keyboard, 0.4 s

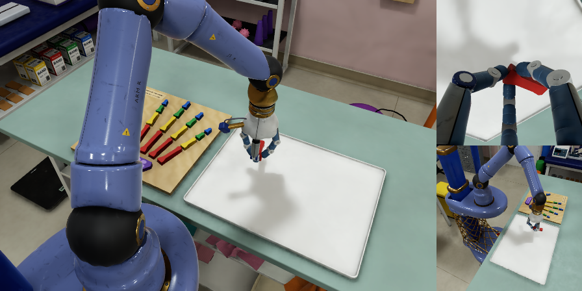R 99 671 638, 1 100 0, 29 0 96, 16, tips 0 -11 146, 16 9 147, -16 10 147. Base. Camera 741, 0 71 71, 100 1 0

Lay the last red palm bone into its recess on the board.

> a106 r1 w23 q6 x15
